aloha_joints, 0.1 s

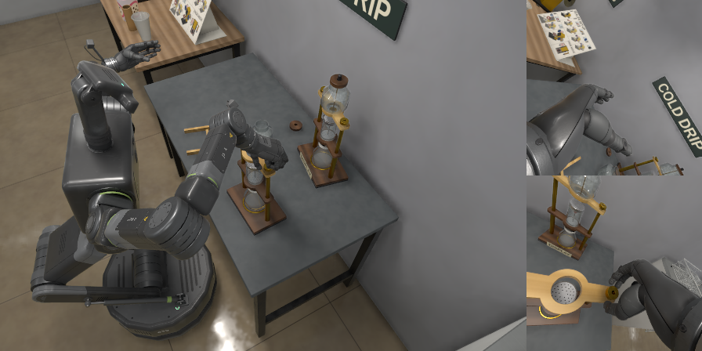R joints 147 34 -112 108 93 -75 75, 501 -116 332, 0 -1 -100, 100 -8 0, 34, tips 15 22 124, 24 71 126, 6 71 125, -10 40 66, -22 39 59. L joints -6 22 110 143 91 -79 86, 199 492 368, 95 -30 12, -31 -95 7, 96, tips 15 12 123, 21 -106 124, 4 -106 125, -13 -107 122, -28 -104 102. Torso joints 181. Base. Camera 336 -750 1138, 14 59 -79, 97 -23 0
[-0.111, 0.386, 1.913, 2.500, 1.590, -1.385, 1.507, 1.00, 0.015, 0.012, 0.123, 0.021, -0.106, 0.124, 0.004, -0.106, 0.125, -0.013, -0.107, 0.122, -0.028, -0.104, 0.102, 2.566, 0.588, -1.959, 1.879, 1.622, -1.305, 1.314, 0.35, 0.015, 0.022, 0.124, 0.024, 0.071, 0.126, 0.006, 0.071, 0.125, -0.010, 0.040, 0.066, -0.022, 0.039, 0.059, 0.181, 0.000, 0.000, 0.000]

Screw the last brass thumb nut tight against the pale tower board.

[-0.112, 0.388, 1.914, 2.500, 1.590, -1.385, 1.510, 1.00, 0.015, 0.012, 0.123, 0.021, -0.106, 0.124, 0.004, -0.106, 0.125, -0.013, -0.107, 0.122, -0.028, -0.104, 0.102, 2.462, 0.730, -1.860, 1.856, 1.725, -1.135, 0.732, 0.35, 0.015, 0.023, 0.124, 0.024, 0.071, 0.126, 0.006, 0.072, 0.125, -0.010, 0.040, 0.066, -0.022, 0.039, 0.059, 0.181, 0.000, 0.000, 0.000]
